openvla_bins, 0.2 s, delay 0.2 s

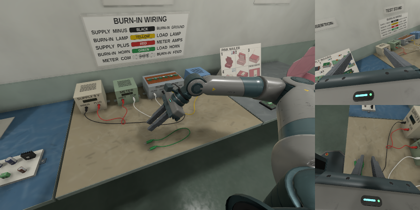R -32 90 568, -66 64 39, -18 -64 75, 29. L -627 110 203, 4 -59 81, 99 12 4, 128. Base. Head -22 40. Camera 543, 0 -76 -65

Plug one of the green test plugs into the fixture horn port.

136 141 128 128 118 118 57 128 128 128 128 128 128 255 128 128 128 128 128
